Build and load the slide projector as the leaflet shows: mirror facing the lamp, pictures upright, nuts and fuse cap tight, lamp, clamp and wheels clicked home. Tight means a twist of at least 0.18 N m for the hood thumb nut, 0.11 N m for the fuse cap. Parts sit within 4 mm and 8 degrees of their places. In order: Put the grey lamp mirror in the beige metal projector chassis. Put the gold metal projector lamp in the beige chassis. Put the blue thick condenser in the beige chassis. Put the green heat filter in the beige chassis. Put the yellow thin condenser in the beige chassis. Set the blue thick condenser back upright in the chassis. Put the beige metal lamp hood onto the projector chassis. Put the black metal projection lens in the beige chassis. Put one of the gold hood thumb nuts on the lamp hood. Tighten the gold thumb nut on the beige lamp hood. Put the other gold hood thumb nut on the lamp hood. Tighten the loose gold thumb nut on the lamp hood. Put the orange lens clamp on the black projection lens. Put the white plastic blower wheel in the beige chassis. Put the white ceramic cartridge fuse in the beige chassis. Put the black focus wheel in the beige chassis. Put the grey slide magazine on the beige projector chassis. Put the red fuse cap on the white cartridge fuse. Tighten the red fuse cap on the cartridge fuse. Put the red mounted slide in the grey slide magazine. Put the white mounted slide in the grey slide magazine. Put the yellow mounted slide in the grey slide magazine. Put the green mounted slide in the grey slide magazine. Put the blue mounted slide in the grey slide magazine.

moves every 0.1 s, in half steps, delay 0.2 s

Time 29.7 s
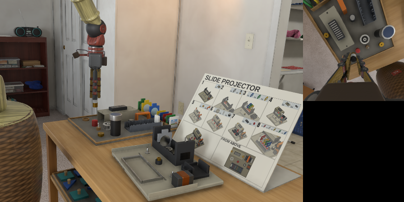C514 R447570557498600501505501400019e407425496

R586476414498554499500
R586476412498554499500
R586476414498554499500
R587478416498554499500
R587478416498556499500
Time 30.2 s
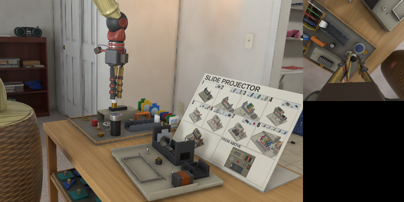C514 R470564534498600500458500409019e414423484

R587478416498554499500
R586478414496552499500
R586478414496552499500
R586480414498550499500
R586490414498546499500
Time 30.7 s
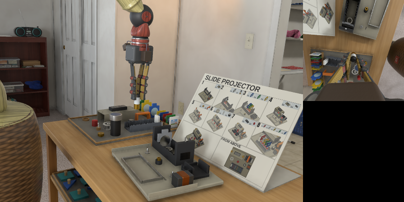C514 R494559512498600500419498441019e423424476

R585504416497542497500
R573534427498538499500
R558566441498532499500
R533590465498520499500
R510596489
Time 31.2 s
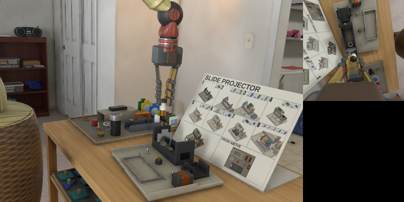C514 R516562491498600500403498477019e438431470

R496582499
R492560500
R496530499
hold
hold
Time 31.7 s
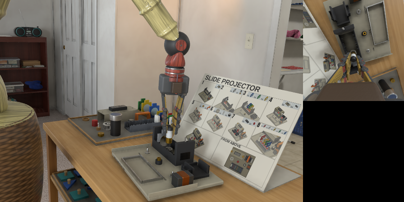C514 R518583488498600499402498483019e447440471

hold
hold
hold
R497496503
R495496503
R494496501
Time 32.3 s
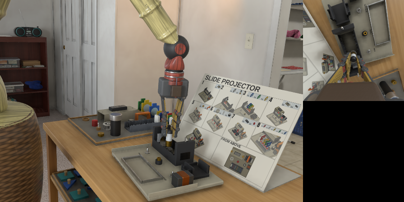C514 R519584488498600500402498483019e447441471

hold
hold
hold
R498498500501500498500
R499502502503502495500
R497506503
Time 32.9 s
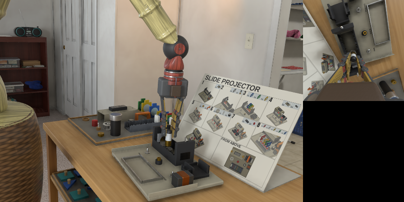C514 R518584488499600500402499483019e446440471

R496506501
R496508501
R498508500
R498508499
R498506499
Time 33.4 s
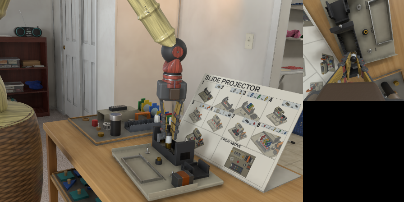C514 R518587489500600501401500484019e447442471

R496508499
R496508501
R496508501
R498508500
R498512500
